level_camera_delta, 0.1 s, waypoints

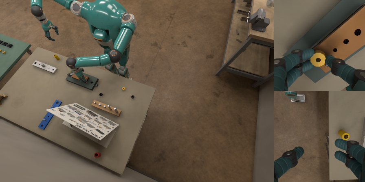R -737 915 931, -1 100 -1, -38 -1 -93, 53, tips 0 -36 145, 12 34 146, -12 34 146. L -477 1043 577, -1 100 1, -39 -1 92, 17, tips 0 17 145, 12 -17 146, -12 -17 146. Base. Camera 1983, -2 92 40, 100 2 0

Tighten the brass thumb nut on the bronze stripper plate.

R500500500500499499501t500500500i500501500m500501500 L502500500499558500486t500487495i500510496m500511496 B501500500
